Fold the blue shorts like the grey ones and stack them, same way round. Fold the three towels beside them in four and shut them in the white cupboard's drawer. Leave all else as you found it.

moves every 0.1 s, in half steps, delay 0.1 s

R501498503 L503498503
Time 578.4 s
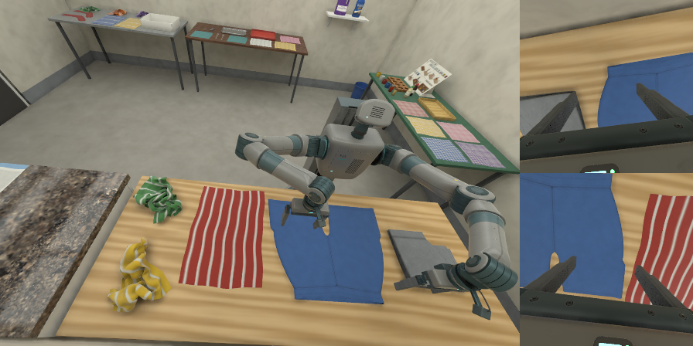C550 R559688336500600500400500507128e502635397 L660688278500600500400500506128e713634343

B499496500
B498487500
B496475500
B494462500
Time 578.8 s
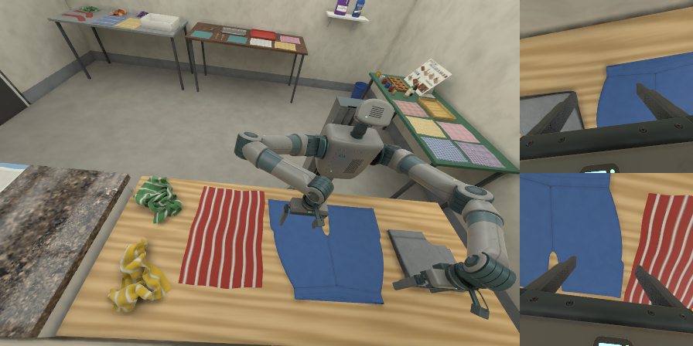C550 R556688337499600500400499507128e500635398 L658688278500600500400500506128e711634344

B491452500
B490444501
B489438501
B489435500
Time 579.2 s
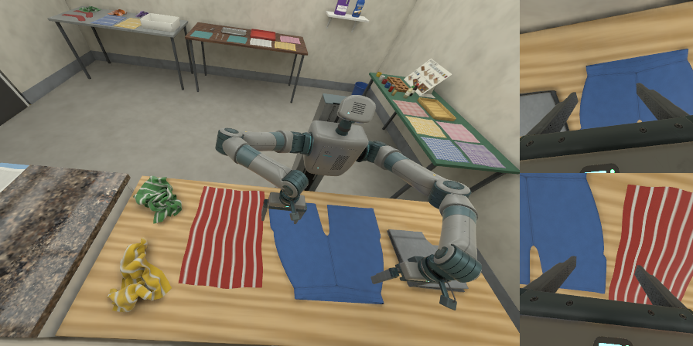C550 R538688341500600500400500507128e481635402 L640688283500600500400500506128e693634349

B489436500
R502498501 B490440500
B491445500
B492453500
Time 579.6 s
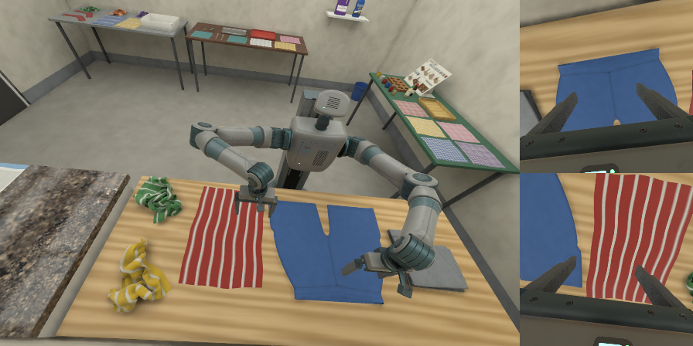C550 R508688348500600500400500506128e454635409 L609687290500600500400500506128e666634355

B494463500
B496475500
B498487500
hold
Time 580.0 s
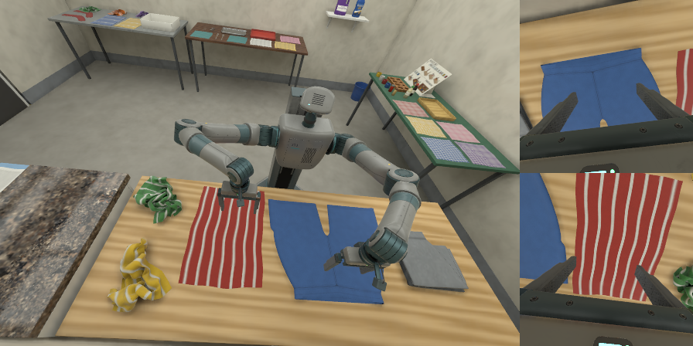C550 R494688351500600500400500506128e438635412 L595687293501600500400501506128e650635359

hold
hold
hold
hold
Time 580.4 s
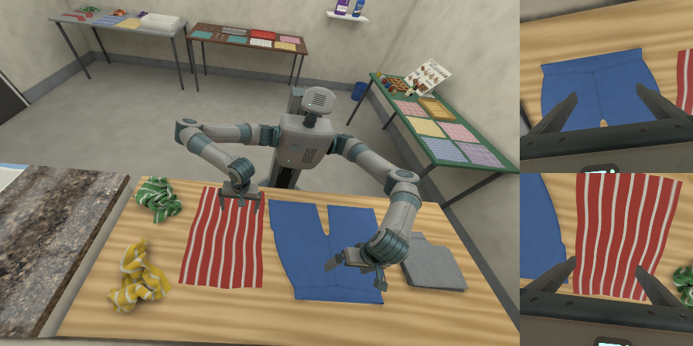C550 R495688351500600500400500506128e438635412 L597688293500600500400500506128e649635359

hold
hold
hold
R515506511500500500494 L494508498498500499494
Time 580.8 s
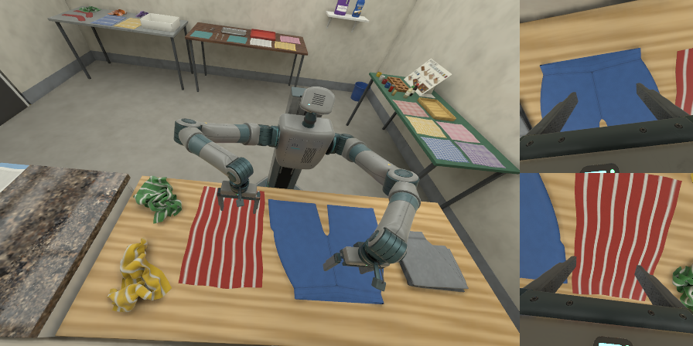C550 R494688351500600500400500506128e437635412 L596688293500600500400500506128e649634359

R529516522500500500484 L485518495497500501484
R548532539 L472532489496500501500
R564542548500500500489 L464544482496500501489
R576550558 L458550480494500500500
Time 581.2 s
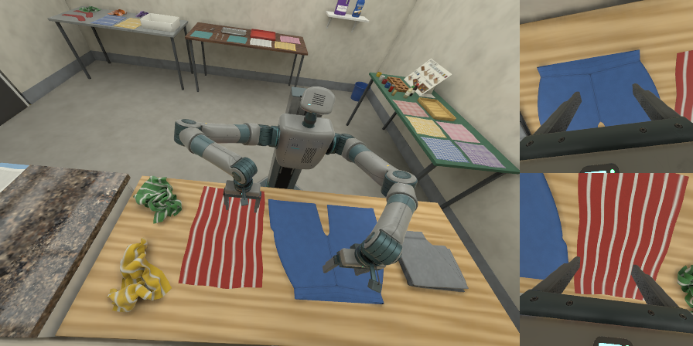C550 R499692354500600500400500506101e437636412 L593691292500600499400500506101e647636358

R581552560500500500489e516498478 L455556477494500500489
R583554563e519496475 L455556477491500501500
R583554563500500500489e525494468 L453556476491500501489
R582556565e526496464 L455556477491500501500
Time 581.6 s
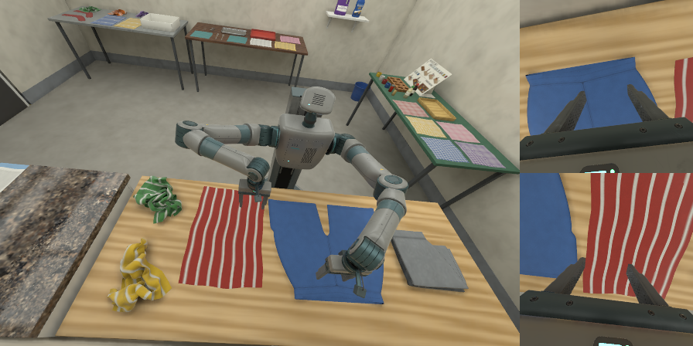C550 R511700363499600500400499506079e439636409 L586700288500600496400500506079e641641356

R582556565501500498489e532496460 L453556476493502502489
R580556564 L453556476493500502500
R583554563501500498489 L453556476493500502489
R583554563 L455556477491500501500
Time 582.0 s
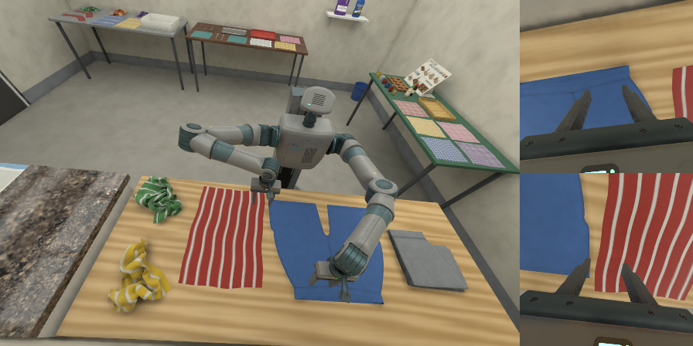C550 R524709373499600500400499506057e444634403 L578709284499600492400500506057e635646355

R583552563501500498492 L455556477491500501492
R576550558e563496443 L459550478
R567544551501500498496 L462546481494500500496
R555536543 L469536486
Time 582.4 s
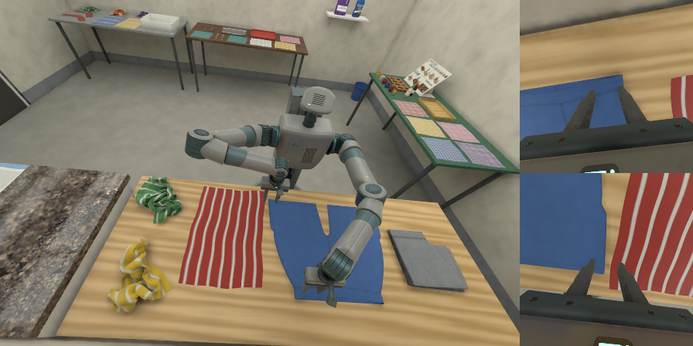C550 R536718382500600500400500507045e453633394 L571718280499599488400500506045e627653354

R542526533 L478528491496500501500
R527516521 L487514496
R515506511
R506502506500500500500 L499500502
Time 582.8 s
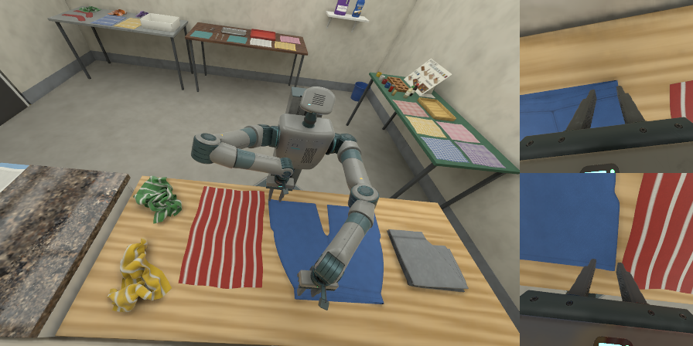C550 R542722387500600500400500507045e460633388 L567722278499599487400500506045e621657354

hold
hold
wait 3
R503496503 L504496506
hold
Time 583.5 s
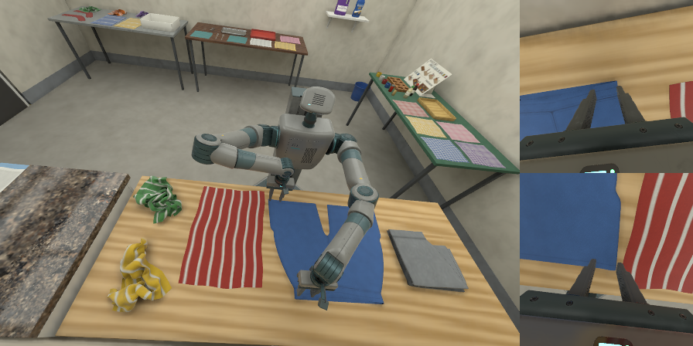C550 R542722387500600500400500507045e461633388 L567722278499599486400500506045e621657354

L504496506
hold
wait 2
R503508503 L503508505
R503518505 L503518505e496510499
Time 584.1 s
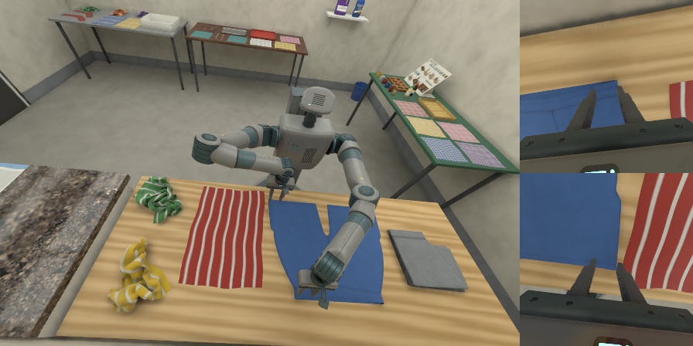C550 R543722387500600500400500507045e461633388 L567722278499599486400500506045e622657354

R502534507 L500534506498502499500e501514498
R501544509 L500544506
R499548508 L500548506
R499546508 L500546506
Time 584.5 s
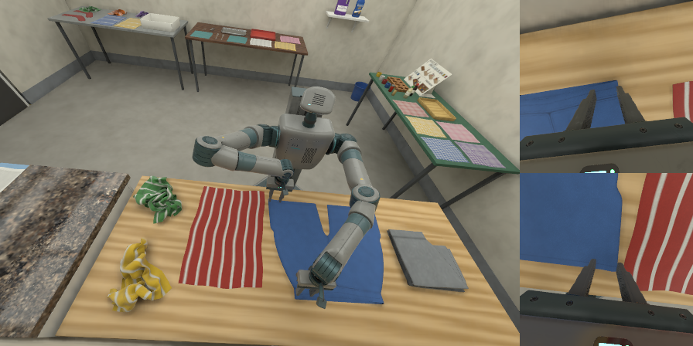C550 R543727388500600500400500507045e462635386 L567726279499599486400500507045e623658354

R499538508e507524485 L503538505
R502528507 L501528504
L501516504
hold
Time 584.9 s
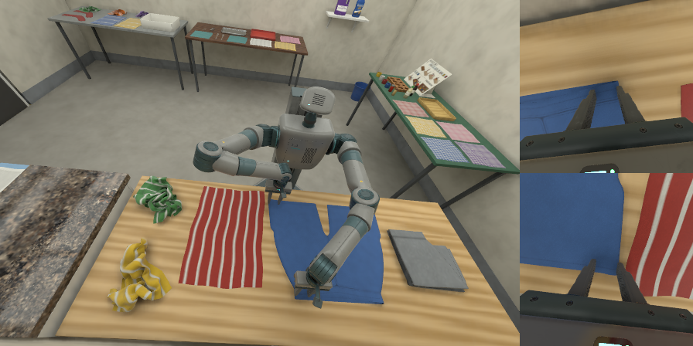C550 R542733389500600500400500507045e462639383 L567733279499599486400500507045e624661353

hold
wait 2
R502500501 L503500503
R502502501 L503502503
R501504503
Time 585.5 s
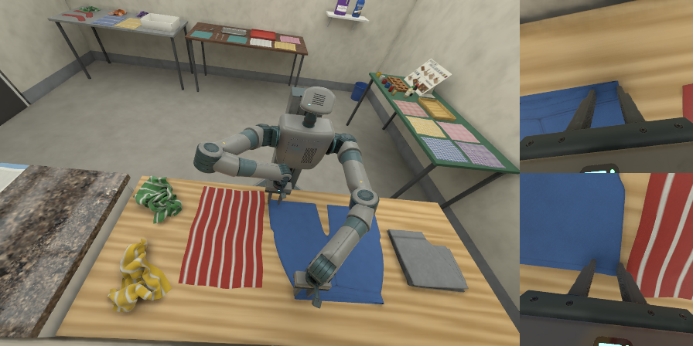C550 R542734389500600500400500507045e463640383 L567735279499599486400500507045e624661353

R501506503 L501502503
R501506503
L501500503
R501504503 L502500501
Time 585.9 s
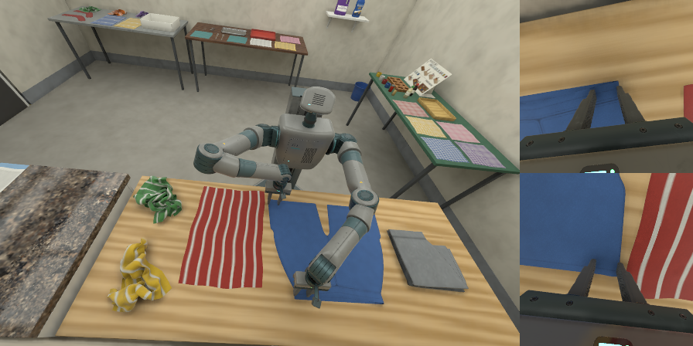C550 R542735389500600500400500507045e463640383 L566735279499599486400500507045e624662353

R501504503 L504502501
R501506503
R502506501
L501500503
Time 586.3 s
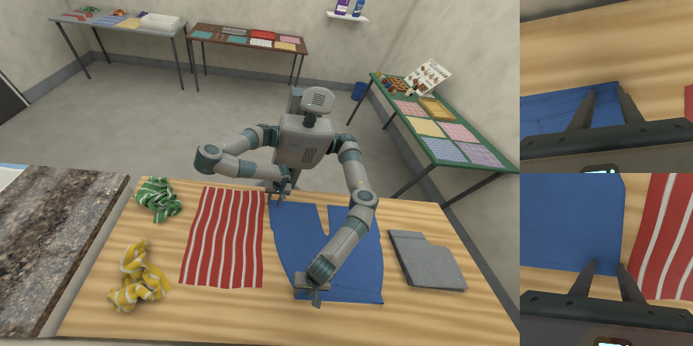C550 R542736389500600500400500507045e463641382 L567736279499599486400500507045e624662353

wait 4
L501500503
R501502503 L501502503
L502504501
hold
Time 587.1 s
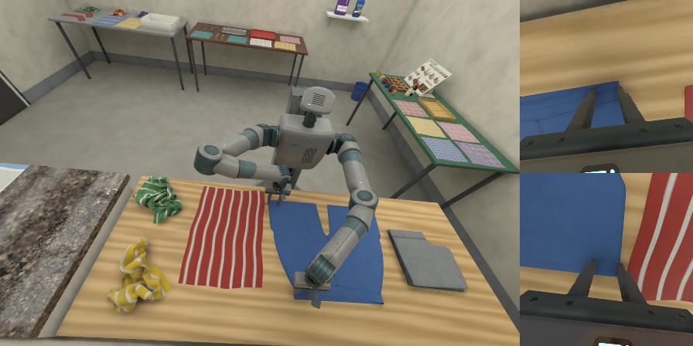C550 R542737389500600500400500507045e463642382 L567736279499599486400500507045e624663353

R502502501
hold
R502504501
L501504503
hold
R502502501
L502504501
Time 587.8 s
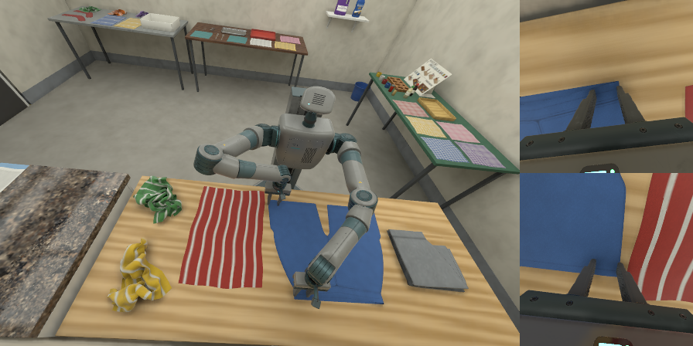C550 R542737389500600500400500507045e463642382 L567736279499599486400500507045e623663353

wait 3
R502502501500500500492 L502504501500500500492
hold
R501504503
hold
